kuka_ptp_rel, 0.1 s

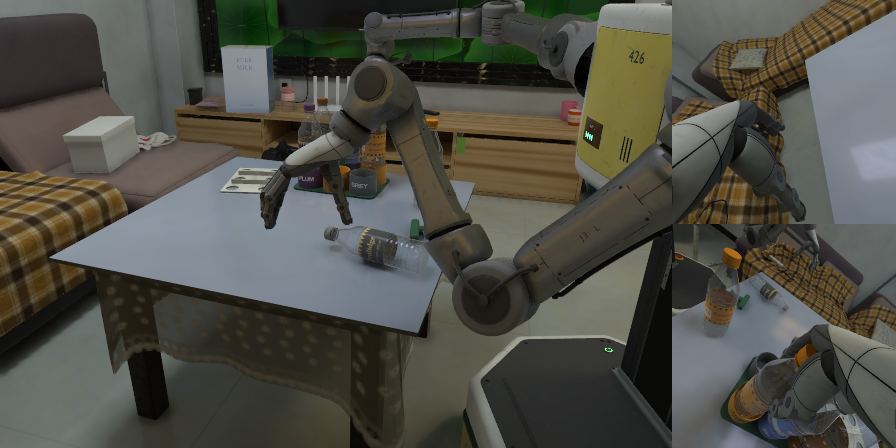R joints 9 96 -15 72 134 -84 -86, 432 -688 680, -3 0 -100, 39 92 -1, 52, tips 13 18 134, 26 86 136, 7 86 135, -12 82 131. L joints 40 -5 -30 110 -7 -115 38, 596 -1 684, 0 0 -100, -100 0 0, 104, tips 9 10 133, 25 -112 135, 6 -113 135, -11 -113 131. Torso joints 423. Base. Camera 570 801 1022, -2 -92 -40, -100 2 0

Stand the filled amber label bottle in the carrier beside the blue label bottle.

R: PTP_REL {A1 -0.15, A2 -0.47, A3 -0.10, A4 -0.03, A5 -0.35, A6 0.31, A7 -0.21}
R: GRIP(37.5)
